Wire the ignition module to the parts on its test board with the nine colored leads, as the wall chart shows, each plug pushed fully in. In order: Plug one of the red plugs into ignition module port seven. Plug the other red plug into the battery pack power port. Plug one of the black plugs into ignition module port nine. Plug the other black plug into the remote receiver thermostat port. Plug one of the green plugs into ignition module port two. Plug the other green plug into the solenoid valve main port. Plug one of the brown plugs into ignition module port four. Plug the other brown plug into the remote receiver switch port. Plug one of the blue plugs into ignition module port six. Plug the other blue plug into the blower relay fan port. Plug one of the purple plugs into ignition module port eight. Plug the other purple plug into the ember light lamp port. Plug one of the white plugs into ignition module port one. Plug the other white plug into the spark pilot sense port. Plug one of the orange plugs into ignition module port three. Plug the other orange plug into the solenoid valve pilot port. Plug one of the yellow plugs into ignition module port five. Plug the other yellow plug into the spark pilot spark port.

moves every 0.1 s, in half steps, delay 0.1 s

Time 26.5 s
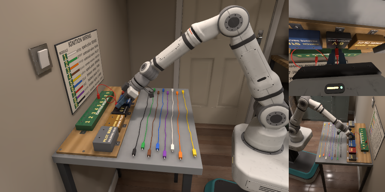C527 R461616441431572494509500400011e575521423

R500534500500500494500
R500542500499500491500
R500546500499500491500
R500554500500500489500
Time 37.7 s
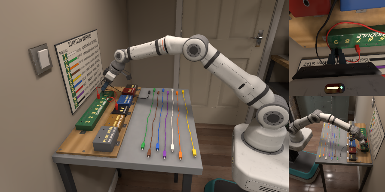C527 R435613486444582507487500401011e551548443

R500516500500500496500
R500526500
R500536500498500493500
R500544500
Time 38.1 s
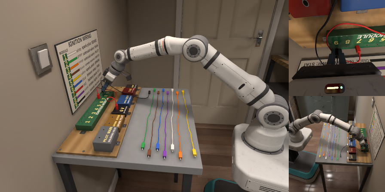C527 R435614486444582508487500401011e550549443

R500554500497500490500
R499562502496500488500
R499562502
R500552500498500489500
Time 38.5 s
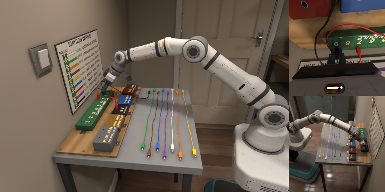C527 R435616486444583507487499401011e549550444

R500526500500500496500
R502502501500500500500
R502496501500500500500
hold
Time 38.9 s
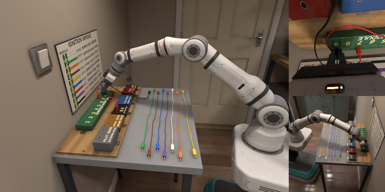C527 R435616486444582507487500401011e550549443

hold
R502494501500500500511
hold
hold
hold
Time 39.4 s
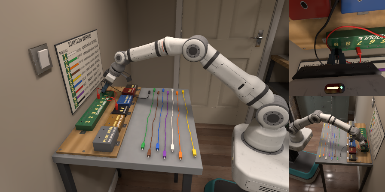C527 R435615486444582507487500401015e550549443

hold
hold
hold
hold
R509488499
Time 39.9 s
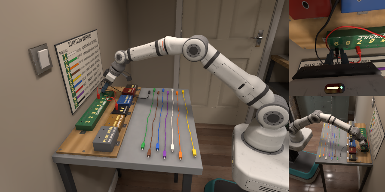C527 R435615486444582507487500401022e551549443

R518474496503498497500
R531452497510492491500
R542440496514484484500
R548434496520474475500
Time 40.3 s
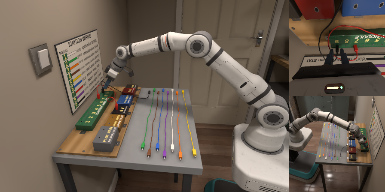C527 R440608486447584509491505401022e553545442

R550434497527468467500
R550442497531464462500
R555446497533464463500
R563456498533464463500
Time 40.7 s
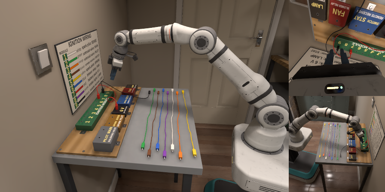C527 R451594485466592516519524405022e556540439

R568466500532462461500
R570482500532462461500
R570496500533464463500
R571510498533464463500
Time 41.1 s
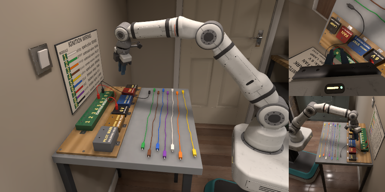C527 R466588485485593533552535422022e560534434

R568520500532464461500
R566528501532464461500
R564534500533464463500
R560538499533464463500
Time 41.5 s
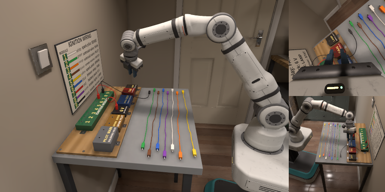C527 R481593485499585553580532450022e567527427

R556542499531464462500
R553546500531464462500
R552548502530464464500
R544552508529468468500
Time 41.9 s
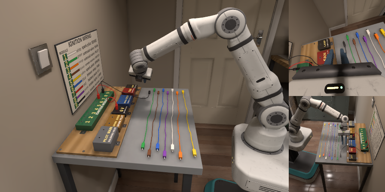C527 R493603485503569572597515481022e572523423

R538554514522476474500
R527552519514486484500
R518544521507492492500
R508532518
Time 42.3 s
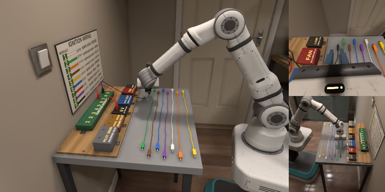C527 R500614488501558582600501498022e571523422

R504520512
R502510507
hold
hold
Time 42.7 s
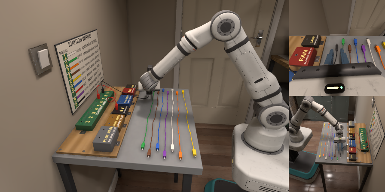C527 R501618491501557582600500499022e569525424

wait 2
R502502507500502500500
R500506517500504500500
R500512528500508500500
R500516534500510500500
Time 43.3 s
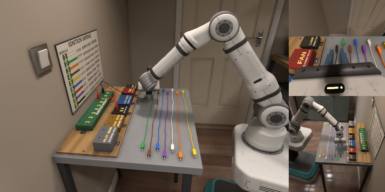C527 R501619493503557582600500497022e568526425

R500520534500508500500
R500522528500504500500
R500522517
R500520506
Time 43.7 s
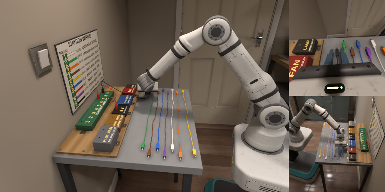C527 R501624500507558581600500492022e564530429

R499514502
R500510500
hold
hold
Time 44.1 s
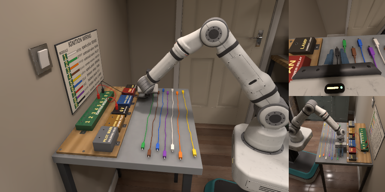C527 R501626500507557582600500492022e563531430

hold
R500502500500502500479
hold
hold
hold
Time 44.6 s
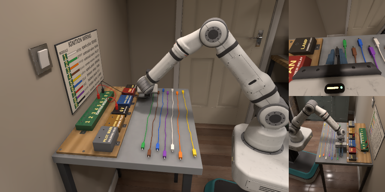C527 R500626500507557582600500491012e562531430

hold
hold
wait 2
R503488499497502501500
R502472494493504506500
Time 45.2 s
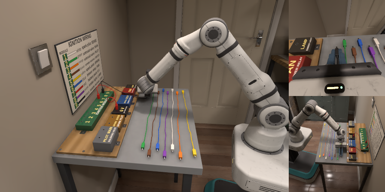C527 R501626500507557582600500491011e562531430

R499448491488512515500
R498430489481522523500
R497424486474530531500
R491426484470534536500
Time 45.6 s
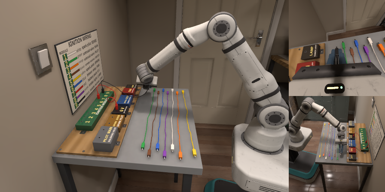C527 R501614498508567574597512478011e568526429

R482430480468536539500
R472434477468538539500
R464440472468538539500
R456448469468536539500
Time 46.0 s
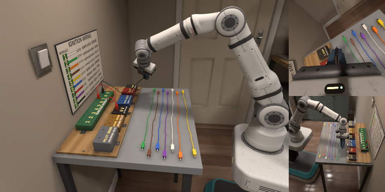C527 R496599494504584554580530448011e575522429

R448456468468536539500
R442464466468536539500
R436472466468536539500
R434476465468536539500
